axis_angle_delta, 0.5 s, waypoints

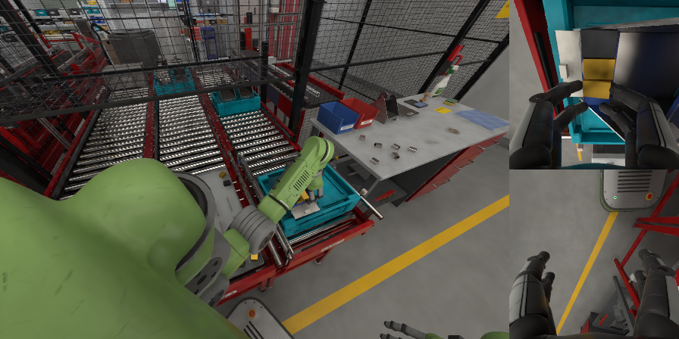R 354 -292 97, 0 0 -100, 0 100 0, 126, tips 18 -74 147, 18 74 147, -18 74 147, -18 -74 147. L 556 180 180, 11 -5 -99, 43 90 0, 31, tips 18 23 146, 18 -24 146, -18 -17 145, -18 16 145. Base. Head 43 46. Camera 92 54 770, 51 48 -72, 68 -73 0

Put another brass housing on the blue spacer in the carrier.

right position: 0.0 0.0 0.0; rotation: -0.84 -0.55 -0.01 0.1
left position: -0.1 0.0 -0.1; rotation: 0.10 0.92 0.39 0.1; gripper: 4.0; thumb: 0.0 0.6 0.0; index: 0.0 -0.6 0.0; middle: 0.0 -0.7 0.1; ring: 0.0 0.7 0.1
base: 0.0 0.0 0.0
